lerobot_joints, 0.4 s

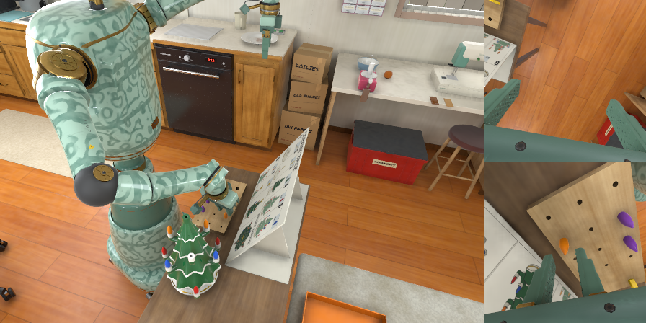R joints 61 51 -88 95 89 -63 -4, 448 -228 60, 11 26 -96, -91 40 0, 27. L joints 119 37 -103 81 149 -118 83, 517 230 429, 0 0 -100, 0 100 0, 110. Torso joints 412. Base. Camera 585 -862 824, -10 75 -65, 99 15 2
{"right_j1.pos": 60.7, "right_j2.pos": 50.7, "right_j3.pos": -87.6, "right_j4.pos": 95.5, "right_j5.pos": 89.0, "right_j6.pos": -62.6, "right_j7.pos": -3.5, "right_grip.pos": 25, "left_j1.pos": 119.1, "left_j2.pos": 36.7, "left_j3.pos": -103.0, "left_j4.pos": 81.1, "left_j5.pos": 149.0, "left_j6.pos": -117.6, "left_j7.pos": 82.7, "left_grip.pos": 100, "t1.pos": 412.0, "forward.pos": 0.0, "left.pos": 0.0, "turn_left.pos": 0.0}

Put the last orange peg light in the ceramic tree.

{"right_j1.pos": 57.9, "right_j2.pos": 48.2, "right_j3.pos": -87.7, "right_j4.pos": 91.0, "right_j5.pos": 86.9, "right_j6.pos": -59.4, "right_j7.pos": -6.0, "right_grip.pos": 25, "left_j1.pos": 119.1, "left_j2.pos": 36.7, "left_j3.pos": -103.0, "left_j4.pos": 81.1, "left_j5.pos": 149.0, "left_j6.pos": -117.6, "left_j7.pos": 82.7, "left_grip.pos": 100, "t1.pos": 411.9, "forward.pos": 0.0, "left.pos": 0.1, "turn_left.pos": 0.0}
